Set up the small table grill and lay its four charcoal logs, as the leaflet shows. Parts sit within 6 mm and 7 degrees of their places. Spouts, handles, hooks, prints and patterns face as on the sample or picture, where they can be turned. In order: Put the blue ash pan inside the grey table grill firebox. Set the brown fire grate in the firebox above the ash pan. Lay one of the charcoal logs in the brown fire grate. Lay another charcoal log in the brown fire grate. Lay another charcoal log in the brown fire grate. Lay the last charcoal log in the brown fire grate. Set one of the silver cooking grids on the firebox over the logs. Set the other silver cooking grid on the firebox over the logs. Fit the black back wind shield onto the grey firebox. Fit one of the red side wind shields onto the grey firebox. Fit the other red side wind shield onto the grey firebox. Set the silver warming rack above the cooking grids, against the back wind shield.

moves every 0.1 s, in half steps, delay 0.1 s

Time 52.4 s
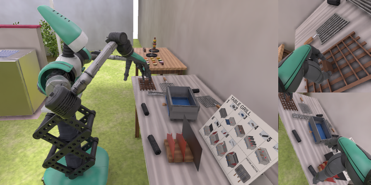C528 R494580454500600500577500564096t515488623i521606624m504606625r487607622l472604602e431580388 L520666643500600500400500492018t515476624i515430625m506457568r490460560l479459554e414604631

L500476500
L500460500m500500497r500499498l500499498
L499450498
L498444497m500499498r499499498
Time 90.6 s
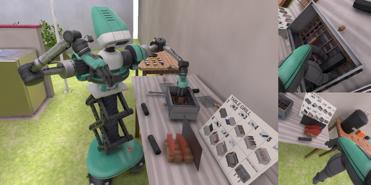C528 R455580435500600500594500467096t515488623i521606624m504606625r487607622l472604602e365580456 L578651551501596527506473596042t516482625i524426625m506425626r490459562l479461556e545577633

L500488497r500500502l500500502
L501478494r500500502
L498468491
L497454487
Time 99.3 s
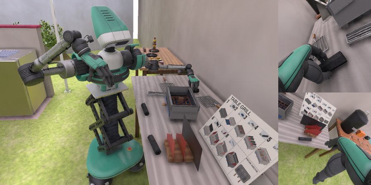C528 R455580435500600500594500466096t515488623i521606624m504606625r487607622l472604602e365581456 L621670601506596474478527594028t515476624i523434625m506434625r490459564l479461557e534624633

Lt504462485m499521491r500500497l500500498
L500498500l500500498
L500492500r500500497l500499498
L500484500
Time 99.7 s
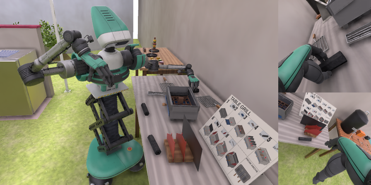C528 R455580435500600500594500467096t515488623i521606624m504606625r487607622l472604602e365581456 L621670601506596474478527594027t516476624i525434625m506434626r490459561l479460555e534624633

L500474500r500499497l500499498
L500464500
L498460501
L500460500r499499498l500499498
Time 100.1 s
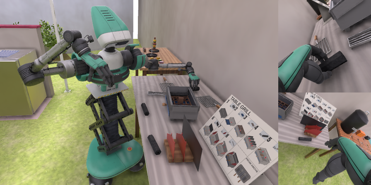C528 R455580435500600500594500467096t515488623i521606624m504606625r487607622l472604602e365580456 L621664601506596474478527594027t516476624i525434625m506434626r490459558l478459553e534623634

L500468500
L500476500
L500486500
hold
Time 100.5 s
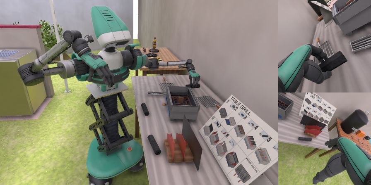C528 R455580435500600500594500467096t515488623i521606624m504606625r487607622l472604602e365580456 L621658601506596474478527594027t516476624i525434625m506434626r490458556l478458551e534621635

hold
hold
L496494495
L491488489499502498500
L484478479499504498500
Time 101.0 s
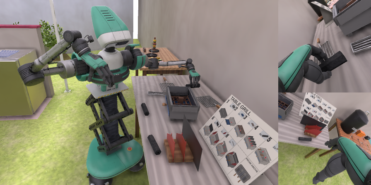C528 R455580435500600500594500467096t515488623i521606624m504606625r487607622l472604602e365581456 L620657600506596473478527594027t516476624i525434625m506434626r490458556l478458551e534621635

L477466467498504501500
L469452453498506501500
L462442444497508500500
L458436439497508500500e485506504
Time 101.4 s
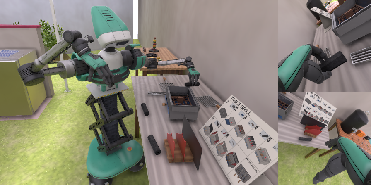C528 R455580435500600500594500466096t515488623i521606624m504606625r487607622l472604602e365580456 L615649592505596472482528594027t516476624i525434625m506434626r490458556l478458551e531621637

L457434435497508500500e491504502
L456438433497508500500e494502502
L453446433497510500500
L453456430497510500500
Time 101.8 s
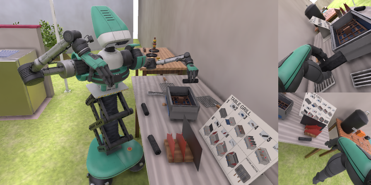C528 R455580435500600500594500466096t515488623i521606624m504606625r487607622l472604602e365580456 L605636578504596471488530595027t516476624i525434625m506434626r490458556l478458551e528622638

L451468427497510500500
L448480424497510500500e500506497
L447490422496510501500e502508493
L448498419496510501500i496519493r500499500e504506495
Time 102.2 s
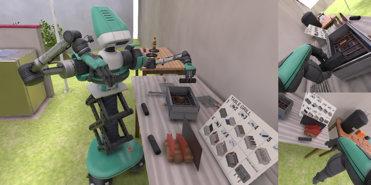C528 R455580435500600500594500467096t515488623i521606624m504606625r487607622l472604602e365580456 L594630562503595469495531595027t516476624i525434625m506434626r490458556l478458551e528622638

L446504418497512500500e508498497
L447510422497510500500e509500495
L453514430497510500500e508500497
L462518444497508500500e506502495
